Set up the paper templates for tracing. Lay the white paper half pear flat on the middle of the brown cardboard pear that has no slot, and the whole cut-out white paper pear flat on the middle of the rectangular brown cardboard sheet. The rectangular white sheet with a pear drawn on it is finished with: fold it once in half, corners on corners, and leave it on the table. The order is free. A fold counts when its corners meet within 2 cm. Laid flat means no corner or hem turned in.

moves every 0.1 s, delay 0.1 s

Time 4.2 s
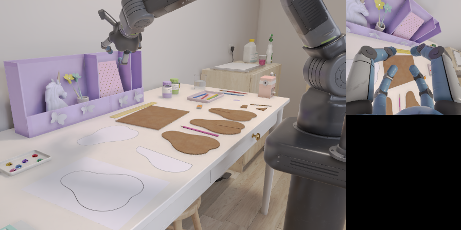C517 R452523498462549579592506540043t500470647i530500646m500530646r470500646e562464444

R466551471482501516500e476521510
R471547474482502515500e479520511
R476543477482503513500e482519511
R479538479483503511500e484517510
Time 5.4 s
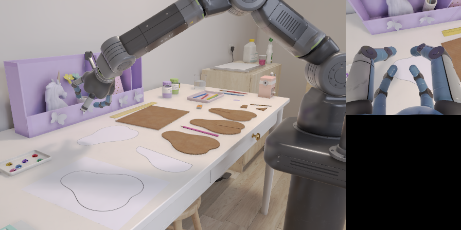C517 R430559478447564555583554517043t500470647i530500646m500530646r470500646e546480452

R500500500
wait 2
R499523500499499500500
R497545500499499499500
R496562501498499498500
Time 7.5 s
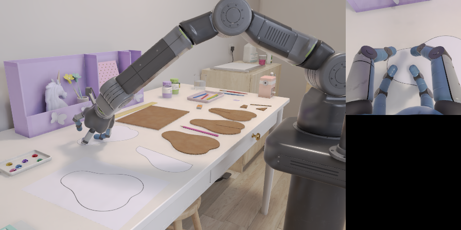C517 R429587478448567553584553515043t500470647i530500646m500530646r470500646e537495452

R500505500
R500504500
R500505500
R500506500r498501501
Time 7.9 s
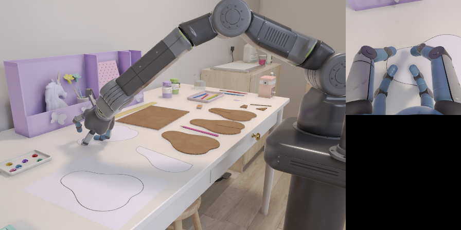C517 R429588478448567553584553516042t500470647i530500646m501529646r471499646e537495452

R500500500m498502501
Rm497503501
Rm497504501r496503501
Rr496502501
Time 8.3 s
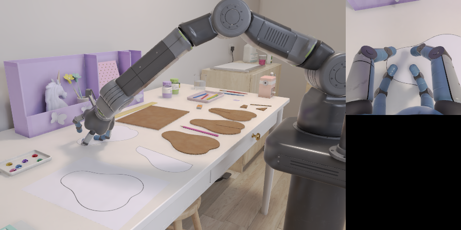C517 R429588478448567553584553515042t500470647i530500646m501528646r472499646e537495452

Rm498503501r496502501
Rm498503501
Rt500502500i499500500m498502501r499502501
R501502500t500506499i495500500m499496500r504501500
R501504499m500496500r505500500
R502505499t500505500i495500500m500495500r505500500
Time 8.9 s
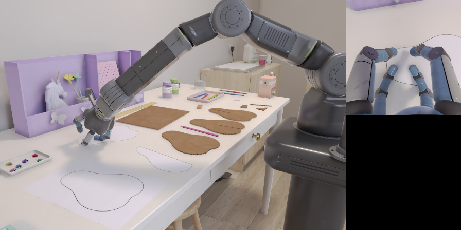C517 R429588478448567553584553515038t500474646i527500647m500528646r473500647e537495452

R501505499t500504500i495500500m499496500r505500500
R501504499t500504500i495500500m498496500r505501500
R501504499t500505500i495500500m498496500r505502500
R502504498t500504500i495500500m498497501r505502500
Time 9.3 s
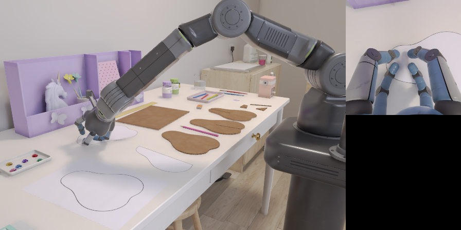C517 R429589478448567553584553515026t500480646i521500647m502522646r479498646e537495451

Rt500504500i495500500m498497501r505502500
R502503498t500504500i495500500m498497501r505502500
R501503498t500504500i495500500m497496500r505502500
R501503498t500504500i495500500m497496500r505502500
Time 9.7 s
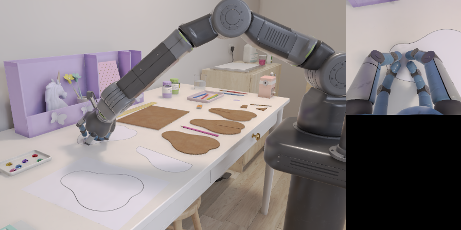C517 R430590477448567553584553515016t500485646i516500647m503517646r485498646e537495451

R501502498t500504500i494500500m497496500r505502500
R501500498t500504500i494500499m497496500r505502500
R501499498t500505500i494500499m497496500r505502500
R501499498t500505500i494500500m498495500r506502500
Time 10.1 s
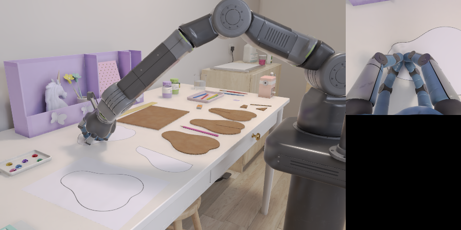C517 R430590477448567553584553515008t500489647i510500647m502513647r489498647e537495451

R501499498t500506500m498495500r507502499
R501499499t500507499i493500499m498494499r508501498
Rt500508498i490500500m498492499r511501500
Rt500509498m498491498
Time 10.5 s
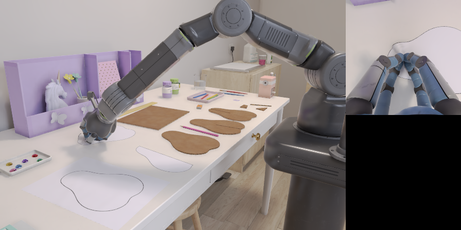C517 R430590476448567553584553515005t500492649i508501649m502512649r490499650e537495451

Rm498490498
Rt500508496i490499497m499487499r511501496
Rt500517490i477499489m499479488r524501488
Rt500528482i461500476m499466474r540501475
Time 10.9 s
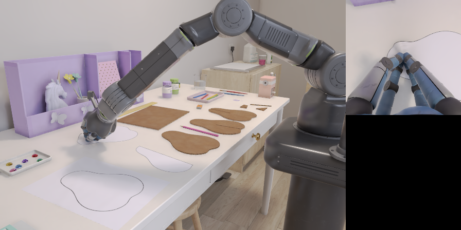C517 R431590476448567553583553515003t500491650i508500652m501510652r492499652e537494450

Rt500537473i448500458m499456457r553501458
R500499500t500537472i447500456m499455458r553500456
R500489500m500456460
R500477500
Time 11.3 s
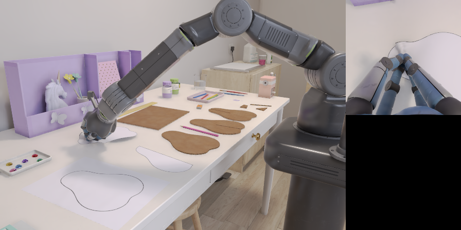C517 R431590476448567553584553515000t500494649i505501652m500508649r494501652e537494450

R500462500t500535473i448499457
R500453500
R500445500501500501500
R500439501
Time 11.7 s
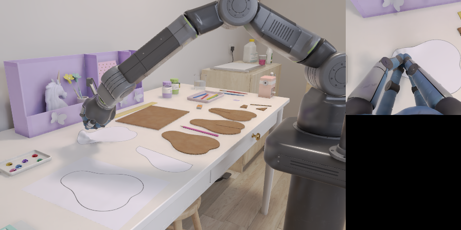C517 R431577476448567553583553516000t500494649i506501652m500508649r494500652e540489452

R500437501t500502497i499500495m500497497r502500495
R502438502t500501497m500498498r501501495
R506446508501500500500i499501495m499497498
R512455516501499501500t500505497i494501495m499493497r506501495
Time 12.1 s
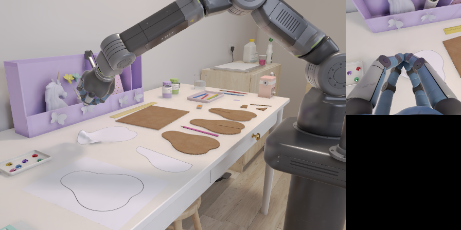C517 R431555477447566554583553516002t500492648i509501650m500510649r491501650e547479454

R520470527501497501500t500506497i491500495m499491495r509501495
R527481536500495500500i491500495m500491495r510501495
R533492544500493500500r509500495
R537498549500493500500
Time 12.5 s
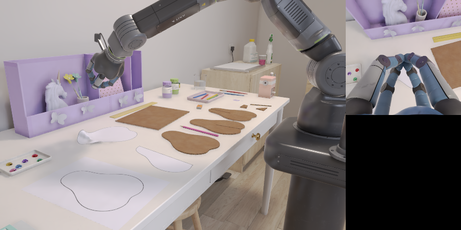C517 R439545488444565552582554521001t500493647i508502648m499509648r491501649e558468459

R539502552501493500500
R539503552500493500500
R539503552500493500500i492499495
R540502552500493501500
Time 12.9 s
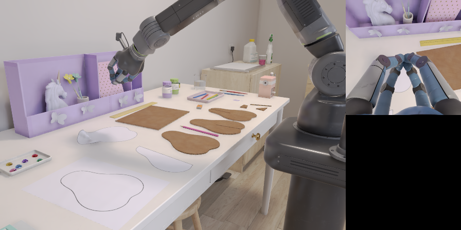C517 R452545506440564547579554528000t500493647i508502648m499509648r491501649e569460464

R540502552500493501500t500504497m501492496
R540503552500493500500i492499496r508500495
R539503552500493500500e517493507
R539503552500493500500i493499496m501493496r508499496e512495504
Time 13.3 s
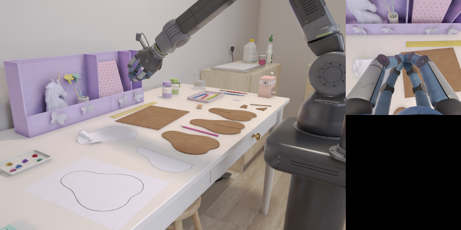C517 R464546522436564542577555534001t500493647i509501648m499509648r491501648e576457467

R539503552500493501500e509497504
R538503549500493500500
R527502535
R514501518m500493496r507500496
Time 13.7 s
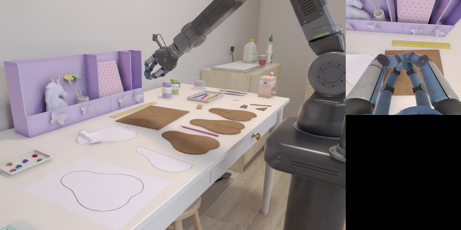C517 R477547539432563537573555540001t500492647i509501648m500509648r491500648e580456469

Ri493499496
hold
Rt500504498
R498500498i494498497m500494497
R491502489500502501500t500496499i501498498m500501498r499499498
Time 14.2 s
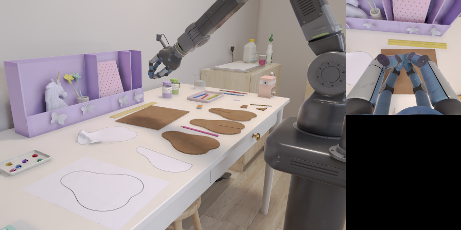C517 R479547542432563536573555541001t500492646i509501648m499509647r491500648e580456471

R483504477500503500500t500484500i515499500m500515500r486499499
R478506469500505500500t500478500i523499500m500523500r477500500e484502480
R476506466500505500500t500481500i521500500m500521500r479500500e477504470
R474505465500506500500i512500500m500512500r488500500e474506462
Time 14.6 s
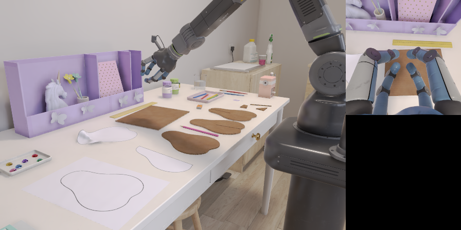C517 R473549533433564539575555538040t500472646i527500647m499528647r472500647e576457465

R474504466501506500500t500497500e475508462
R471505462501507500500i501500500m501501500r499500500
R467506455501507500500
R462508448500508500500i499500500m500499500r501500500
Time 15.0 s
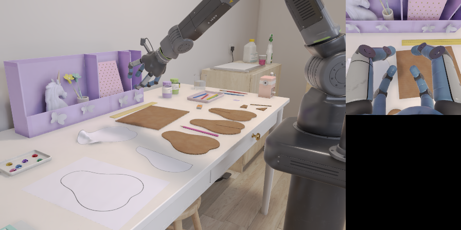C517 R464551522436563544577555533047t500469646i532500647m500532646r468500647e569459455

R460508445500509500500t500501500m500499500
R459509444500509500500
R459509444500509500500
R459509444500509500500m500499500r501500499
